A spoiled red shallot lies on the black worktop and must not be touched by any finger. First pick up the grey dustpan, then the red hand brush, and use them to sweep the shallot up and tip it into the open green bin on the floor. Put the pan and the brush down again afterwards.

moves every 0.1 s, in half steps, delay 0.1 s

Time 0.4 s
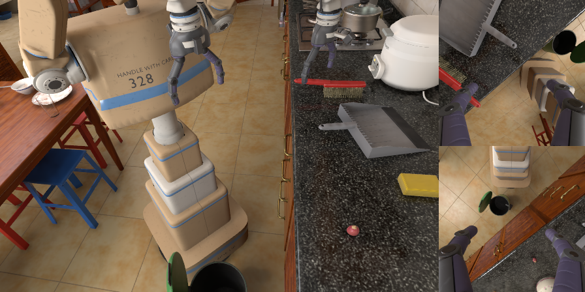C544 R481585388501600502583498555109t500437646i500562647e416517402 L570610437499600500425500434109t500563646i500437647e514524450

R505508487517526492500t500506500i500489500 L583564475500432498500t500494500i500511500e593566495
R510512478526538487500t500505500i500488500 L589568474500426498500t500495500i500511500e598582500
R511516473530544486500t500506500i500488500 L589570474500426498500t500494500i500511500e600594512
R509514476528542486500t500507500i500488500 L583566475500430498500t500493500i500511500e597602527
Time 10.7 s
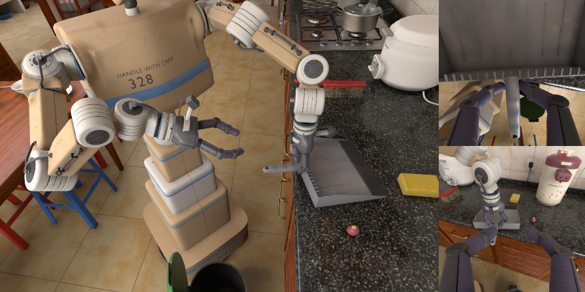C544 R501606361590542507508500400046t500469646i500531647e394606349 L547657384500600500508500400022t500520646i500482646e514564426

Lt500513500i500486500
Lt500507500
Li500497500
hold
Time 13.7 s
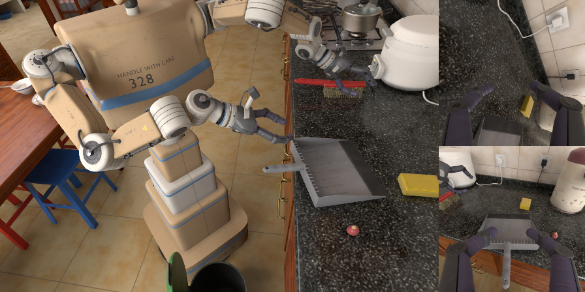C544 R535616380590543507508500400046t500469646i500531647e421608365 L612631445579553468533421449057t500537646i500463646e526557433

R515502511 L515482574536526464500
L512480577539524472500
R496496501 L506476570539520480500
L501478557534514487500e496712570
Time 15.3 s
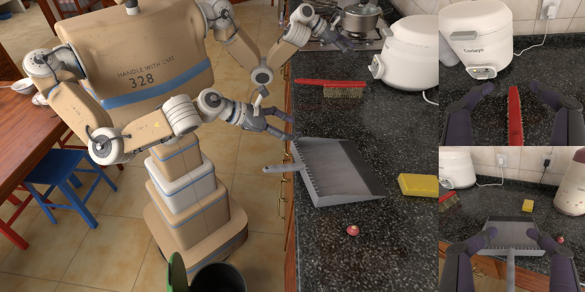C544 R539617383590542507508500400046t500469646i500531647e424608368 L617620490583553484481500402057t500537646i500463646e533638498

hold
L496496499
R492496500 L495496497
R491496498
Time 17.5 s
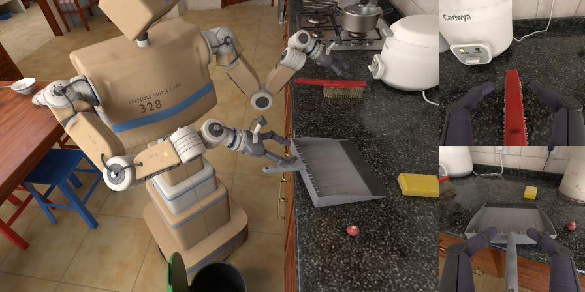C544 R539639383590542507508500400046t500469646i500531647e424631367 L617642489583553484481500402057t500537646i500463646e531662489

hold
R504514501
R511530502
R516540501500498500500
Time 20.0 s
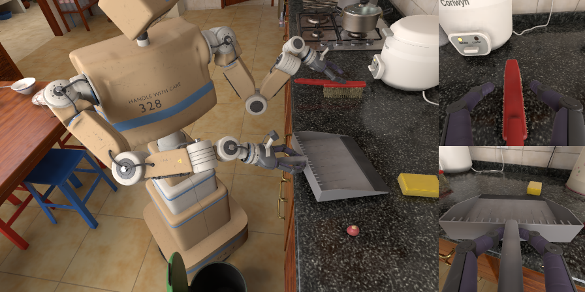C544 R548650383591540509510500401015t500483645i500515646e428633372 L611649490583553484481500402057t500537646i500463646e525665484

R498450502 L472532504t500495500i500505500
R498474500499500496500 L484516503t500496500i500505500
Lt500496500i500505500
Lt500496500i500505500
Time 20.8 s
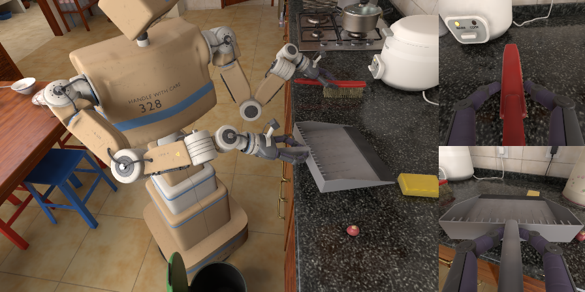C544 R548642383592538509510500401015t500483645i500515646e429629371 L607655491583553485482500402035t500526646i500475646e518667477

Lt500499500i500501500
Lt500489497i500517495
Lt500478491i500532485
R493494497 L498494500t500471486i500541477
R485492485 L498476500i500540478
R473492469 L498454500t500471487i500541478
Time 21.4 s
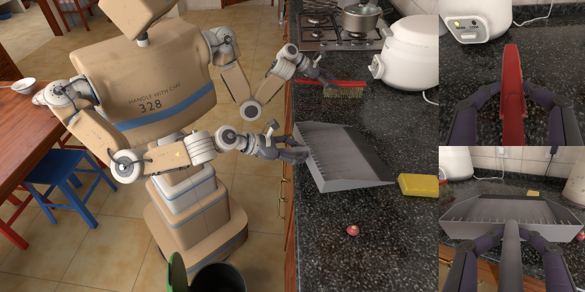C544 R548641383592538509510500401015t500483645i500515646e429629371 L607655491583553484482500402029t500523645i500477646e518667477

R457490450 L494432491500502498500
R447488431502498498500 L490422473498506498500
R441490420 L484440440498512500500
R438492419500498498500e450492455 L480466414500518500500
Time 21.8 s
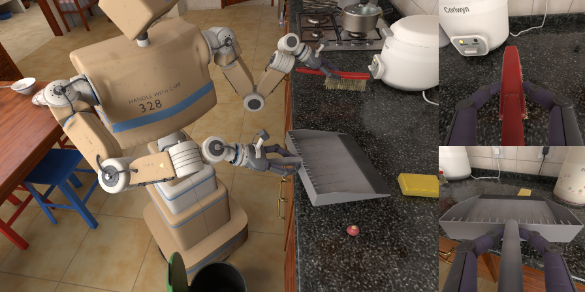C544 R539640370592538510511500401015t500483645i500515646e422631364 L606641487583553482479500402029t500523645i500477646e524666493

R436494417500498498500 L480484400500522498500
R438496417 L479492396498524498500
R438500419 L479496396498524498500
R438502419500498498500 L481496396498524498500
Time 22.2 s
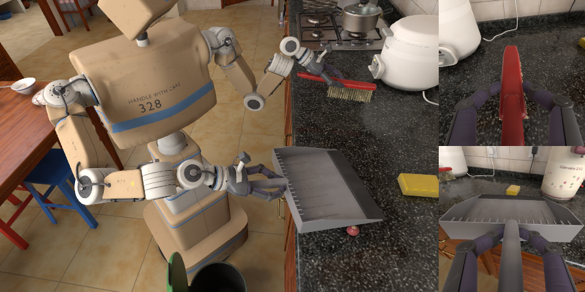C544 R525640352592538511512500401015t500483645i500515646e410630355 L602640465579554470464500407029t500523645i500477646e525665492

R438506419 L479494396498524498500
R436508417 L478494392498524498500
R439510423 L478496394500524498500
R444510426500498500500 L480494392500524498500
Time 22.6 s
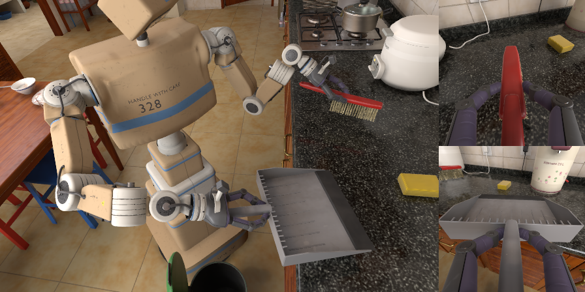C544 R512642334592538512513500401015t500483645i500515646e400628350 L598640442573553457449500414029t500523645i500477646e525665485

R456508444 L478494392498524498500
R470504463 L478494394498524500500
R484502483 L478494394498524500500
L481494396498524498500
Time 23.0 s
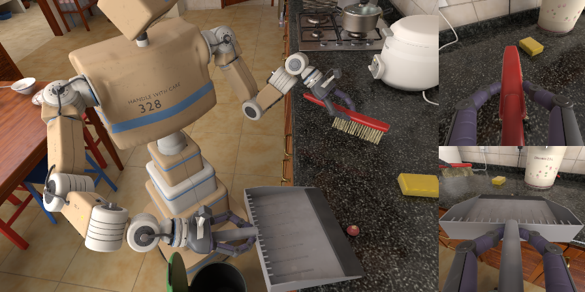C544 R504645323592538513514500401015t500483645i500515646e396624347 L594640418564554446435500424029t500523645i500477646e524663474

L480494392498526498500
L478494394498524498500
L479494396498522498500
L481494396498522498500
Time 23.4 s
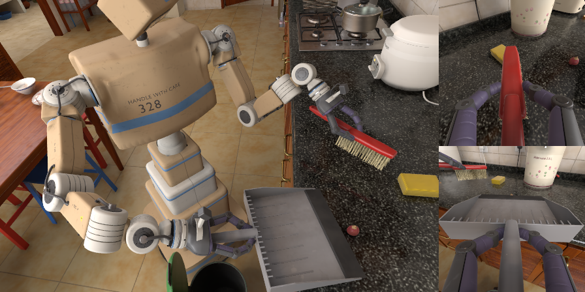C544 R504645323592538513514500401015t500483645i500515646e396624347 L590641395554553435423500436029t500523645i500477646e518658457

L481494396500524498500
L478496394500524500500
L481496398498522500500
L481494396498524498500
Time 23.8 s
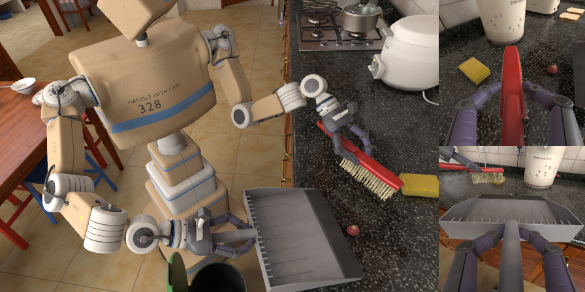C544 R504645323592538512513500401015t500483645i500515646e396624347 L586641372542554427413500450029t500523645i500477646e513649443

L480492400498522498500
L479492406498520498500
L484494430498516498500
L488494453498512498500
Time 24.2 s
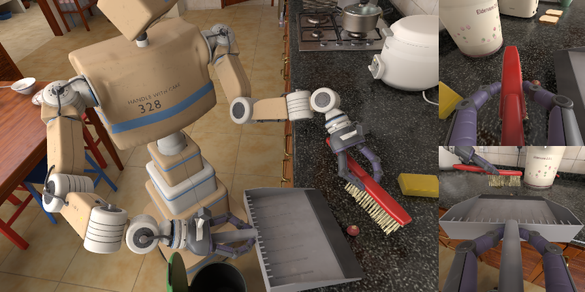C544 R504645322592538512513500401015t500483645i500515646e396624347 L582641350530553421407500464029t500523645i500477646e512637433

L494494479
hold
L498492502
L498494502
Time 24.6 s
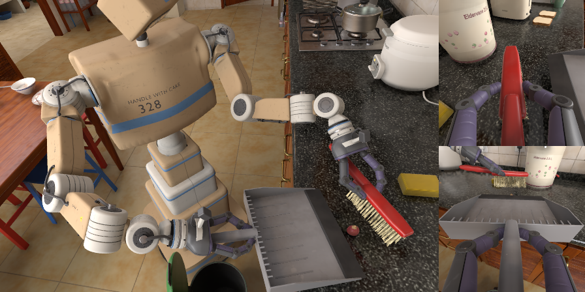C544 R504645323592538512513500401015t500483645i500515646e396624347 L581641346528553420405500468029t500523645i500477646e513633431

hold
hold
R499496506 L499496504
L501496506
R499496506
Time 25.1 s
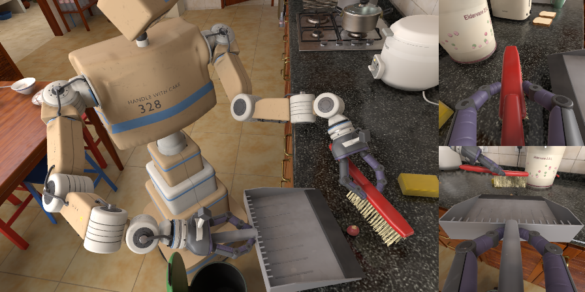C544 R504645323592538513514500401015t500483645i500515646e396624347 L581641346528553420405500468029t500523645i500477646e513633431

hold
hold
hold
R499512504
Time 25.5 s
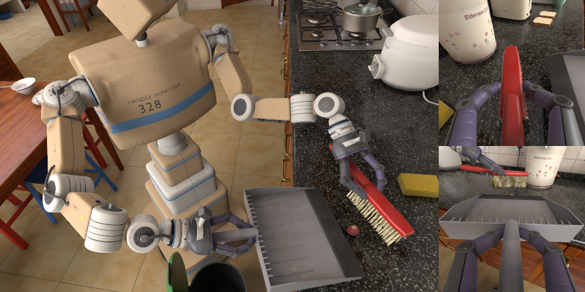C544 R504645323592538513514500401015t500483645i500515646e396624347 L581641346528553420405500468029t500523645i500477646e513633431

R497526505500500500500
R497518507 Le520508510
Le533516520
R499496504 Le538516525
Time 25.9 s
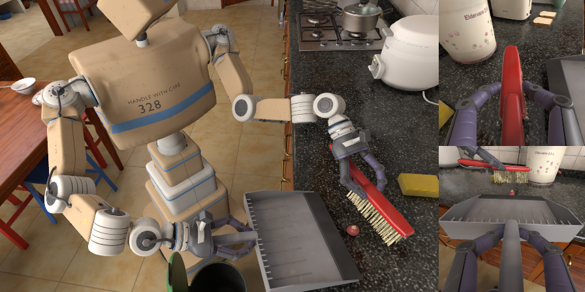C544 R504649323591539513513500401015t500483645i500515646e396626348 L581641346528553420405500467029t500523645i500477646e514634432

Le542510524
Le544506524
Le548500525
Le550494524
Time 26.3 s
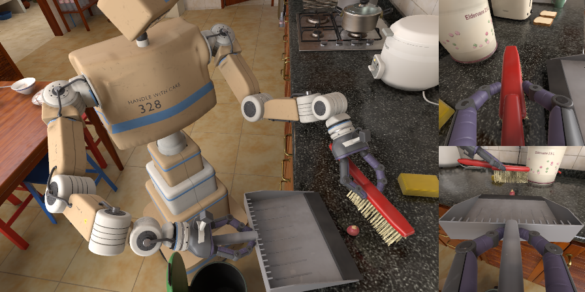C544 R504649323591539513514500401015t500483645i500515646e396626348 L581641346528553420406501467029t500523645i500477646e522638438

R497504505 L499502504e544494524
R497524507500500500500 L499520504e524502518
R497538507500500502500 L495538505
R497540505500500502500 L493552507
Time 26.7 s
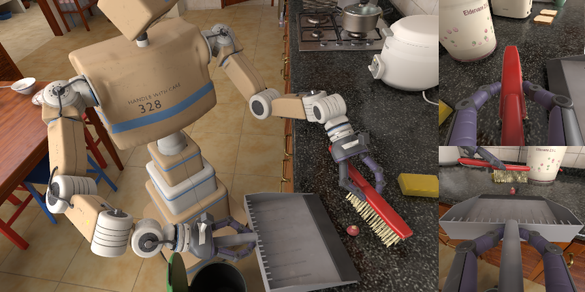C544 R504653324591540513514500401015t500483645i500515646e396627348 L581645346528553420405500467029t500523645i500477646e529639443

R497528505498500502500 L487550505
R497512505 L467534497
L449512490
L442500485
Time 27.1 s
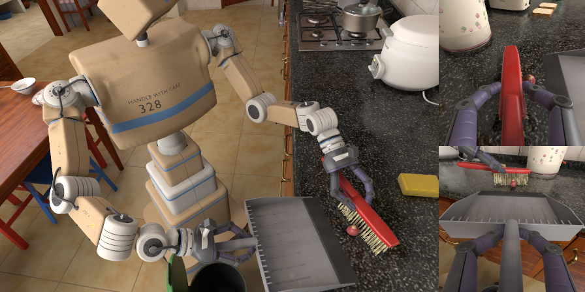C544 R504659324590541512514500401015t500483645i500515646e397629349 L576654346528553420405500468029t500523645i500477646e526645446

L441496483
L442496485
L442494485
L441492483
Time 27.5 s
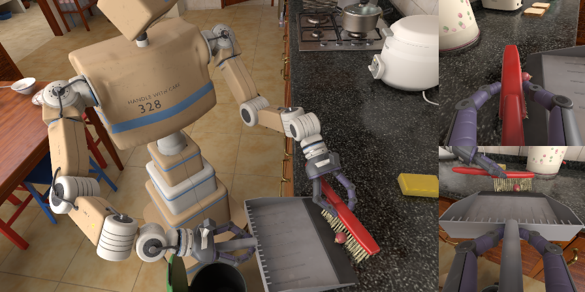C544 R504659324590541513514500401015t500483645i500515646e397629349 L564654342528553420405500467029t500523645i500477646e520648446

L443490483
L444490487
L442490487e493498493
L443494489e493498495
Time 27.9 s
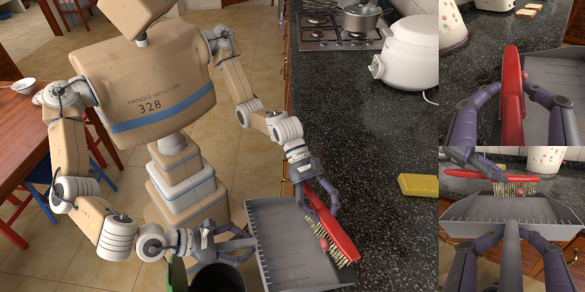C544 R504659324590541513514500401015t500483645i500515646e397629349 L552653338528553420405500467029t500523645i500477646e516649445

L456488495e494496493
L488464502
L524442507
R499496504 L548426513
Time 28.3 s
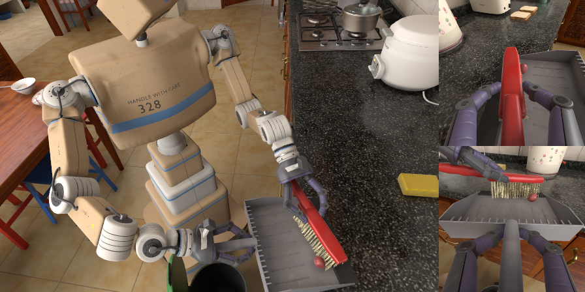C544 R504659324590541513514500401015t500483645i500515646e397629349 L546649337528553420405501468029t500523645i500477646e515649444

R499496504500500498500 L557420517
R499496504501500494500 L557420521
R496494503502500489500 L549430521
R496492503503500485500 L538444517500500500500
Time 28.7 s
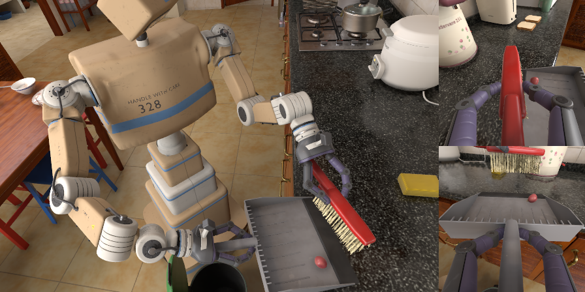C544 R504658324591538513514500401015t500483645i500515646e397629349 L558633340528553420405500468029t500523645i500477646e517641438

R497484505503500483500 L520464510
R499466504501500485500 L509480506
R498452502502500487500
R499454504e494488493
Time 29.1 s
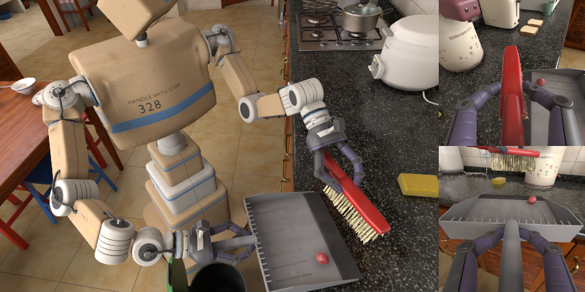C544 R504654324595529513514500401015t500483645i500515646e394632350 L562627341527553420405500468029t500523645i500477646e519636435

R499468504501500494500
hold
hold
hold
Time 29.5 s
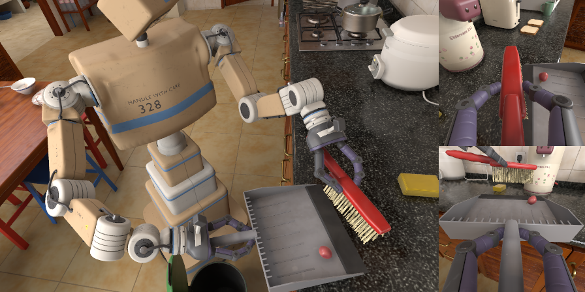C544 R504649324596526513514500401015t500483645i500515646e393631349 L562627341527553420405500468029t500523645i500477646e519636435

R485494507 L504498522500496500500
R468494513 L509500543500492500500
R448496517 L516502566498488500500
R435496520 L521502583498484500500
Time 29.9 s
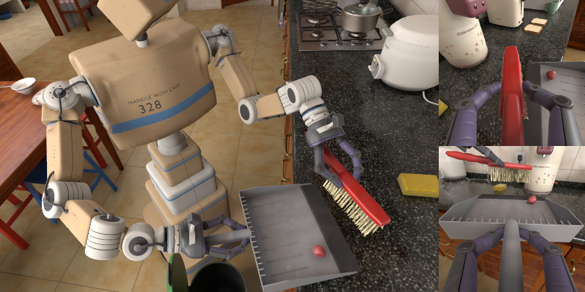C544 R499649325596526513514500401015t500483645i500515646e389633349 L564627347531553421407500464029t500523645i500477646e519639437

R421496522500502498500 L526504597500480500500
R411496526 L527506601502480500500
R405498526 L529506604500478500500
R405498526 L529506604500478500500
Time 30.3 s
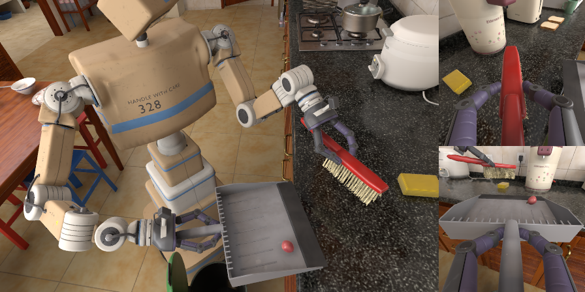C544 R482649330596527512512500401015t500483645i500515646e372639352 L570629368542553426413500451029t500523645i500477646e517648444

R405502526502500498500 L529506604500478500500e498528531
R405506526 L529506604500478500500e495524527
R407514525 L529506604500478502500e498522529
R409524525 L530508606502478502500e498520529
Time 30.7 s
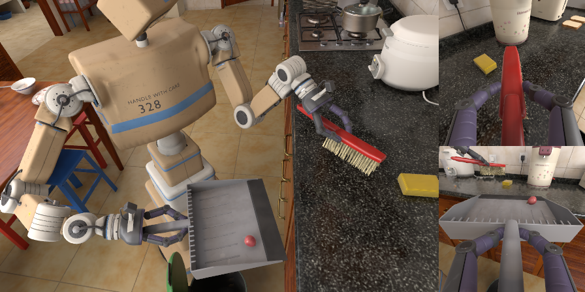C544 R461650335596526511512500401015t500483645i500515646e351640358 L576631390553552433422500438029t500523645i500477646e515655451

R415534524500500498500 L529506602502480500500e499518527
R419542521 L529506602500478500500e501518526
R421552522e439478539 L532508606500478500500
R427558521502502498500 L532506606500478500500
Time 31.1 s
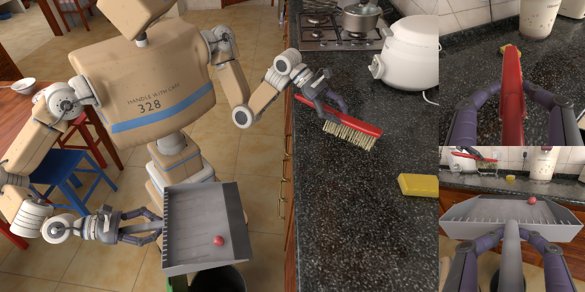C544 R443659339596527511511500401015t500483645i500515646e334636367 L583633412562553442432500427029t500523645i500477646e514659456

R434564518 L529506604500478500500
R438572517 L529506604500478500500
R442572516 L529506602502478500500
R442572518 L531506604502478500500
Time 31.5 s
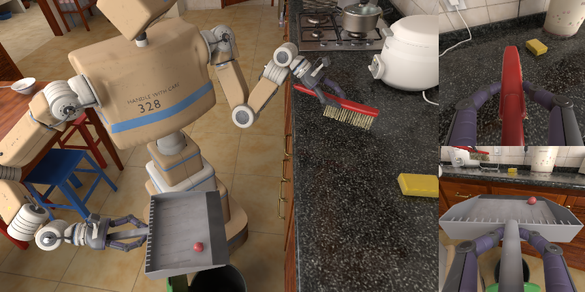C544 R428674343596526510511501401015t500483645i500515646e325633375 L589635434570553452444499417029t500523645i500477646e513661459

R444572518500502498500 L532506606500478500500
R444574518 L532506606500476500500
R442574518 L530506606500476500500
R444570518 L529506604500478500500
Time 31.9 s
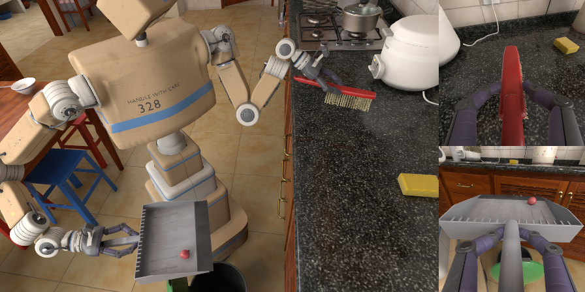C544 R415691347596526509510500400015t500483645i500515646e323635380 L596637456577553464458499409029t500523645i500477646e516662462

R442574516 L530506606500478500500
R444574516 L529508604502478500500
R444572516500502500500 L529508600502478500500
R446568517 L527506590500480500500
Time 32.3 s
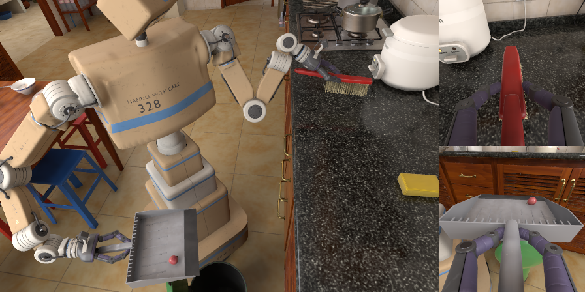C544 R403708350596526509509500400015t500483645i500515646e326640380 L603639478582553476472500404029t500523645i500477646e522661466

R452560516 L521502571500484500500
R462550512 L514500550500488500500
R471538508 L506500527
R481524506
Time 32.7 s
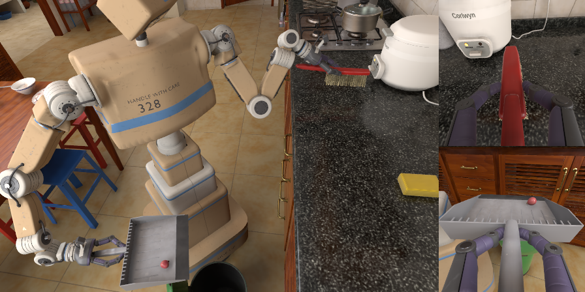C544 R393721353596526509509501400015t500483645i500515646e333646378 L607640491583553484482499402029t500523645i500477646e527660470

R491510504
hold
hold
hold
hold
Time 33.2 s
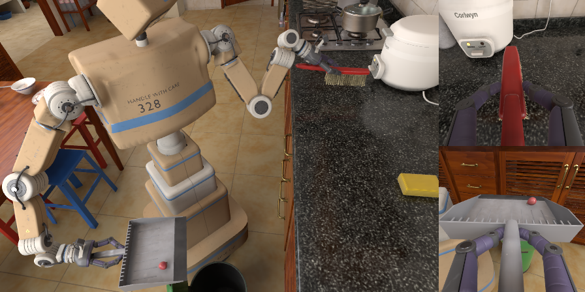C544 R391724353596526509509501400015t500483645i500515646e336649377 L607640491584553485482500402029t500523645i500477646e527660470

hold
R500496500
hold
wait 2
R502490502498502502500
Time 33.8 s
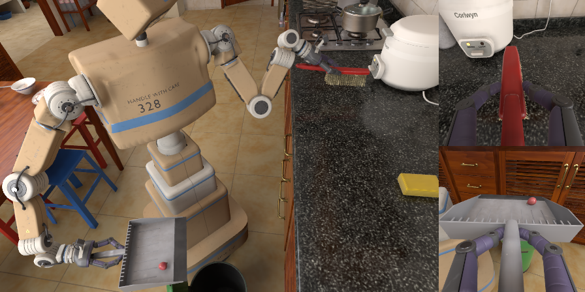C544 R391724353596526509509501400015t500483645i500515646e337649377 L607640491584553485482500402029t500523645i500477646e527660470

R505482503499502506500
R507474505498500513500
R511466504498498519500
R515458501499498523500
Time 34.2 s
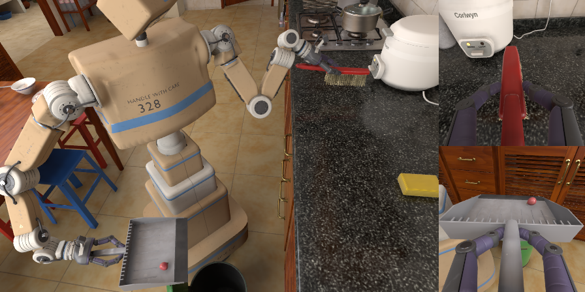C544 R393721353594535508508500400015t500483645i500515646e330645380 L607640491584553485482500402029t500523645i500477646e527660470

R517456503497500525500e451442510
R517456503497500525500e462440502 Le501498496
R521456504497500525500
R526458505497500525500 L500498502
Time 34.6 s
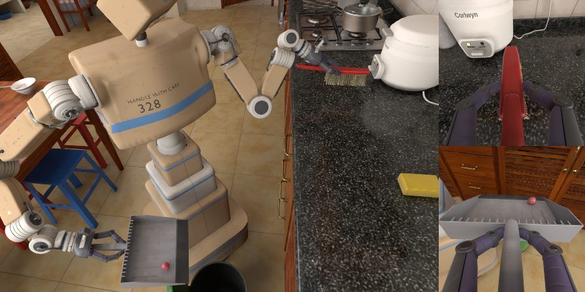C544 R396713353584554507508500400015t500483645i500515646e320632382 L607640491584553485482499402029t500523645i500477646e527660470

R530462506499500523500
R536464507499500523500
R540468506497498525500
R542468506497498527500
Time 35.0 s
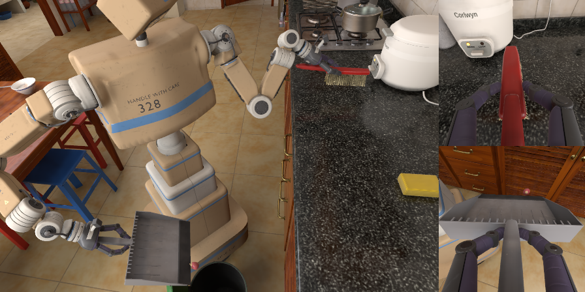C544 R403706354572569506508501400015t500483645i500515646e317623379 L607640491584553485482499402029t500523645i500477646e527660470

R542470506499500527500
R544470507499500527500
R546470505497500525500
R542474504497500523500
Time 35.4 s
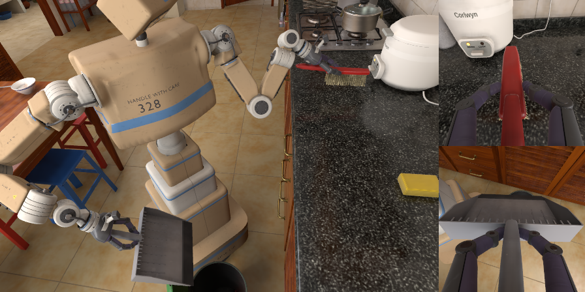C544 R412701355555583505508501400015t500483645i500515646e323627372 L607640491584553485482500402029t500523645i500477646e527660470

R538476505498498521500
R527480503499498516500e565518456
R516486501498500511500e547504468
R507490503i500461474e527498482
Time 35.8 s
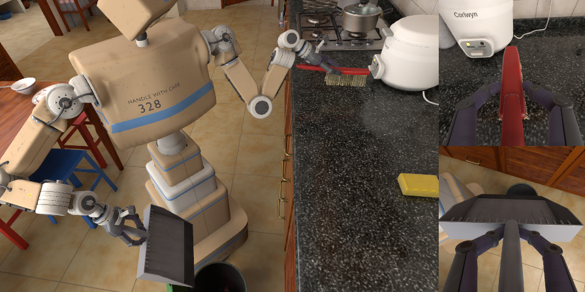C544 R419697355542591504508500400015t500483645i500515646e337635363 L607640491584553485482500402029t500523645i500477646e527660470

R500494502500500502500
hold
hold
hold
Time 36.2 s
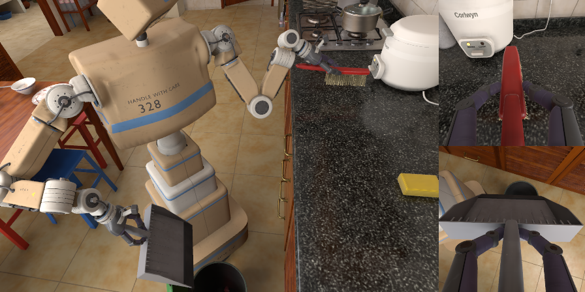C544 R419697355540591504508500400015t500483645i500515646e340635361 L607640491584553485482499402029t500523645i500477646e527660470

R498496502
R502488500501500496500
R509476494502500489500e489482498
R518456488502500479500
R529436482502498469500
